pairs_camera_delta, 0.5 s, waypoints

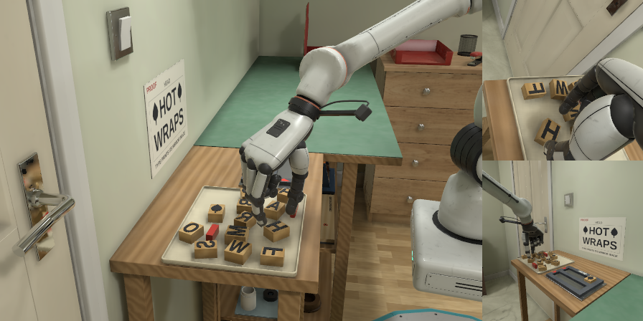R 69 100 928, 1 92 40, -81 24 -53, 30, tips 21 31 177, 22 102 178, 9 62 105, -14 57 94, -31 56 84. Base. Camera 1320, -1 -92 -39

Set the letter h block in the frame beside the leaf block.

position x=+2 y=+28 z=+14 rotation rx=-0.1 ry=+1.3 rz=+0.5 grip=+1 thumb thumb_x=+0 thumb_y=+0 thumb_z=+0 index index_x=+0 index_y=+0 index_z=-1 middle middle_x=+0 middle_y=+0 middle_z=+0 ring ring_x=+0 ring_y=+0 ring_z=+0 little little_x=+1 little_y=+0 little_z=+0 | base forward=+0 left=+0 turn_left=+0.0
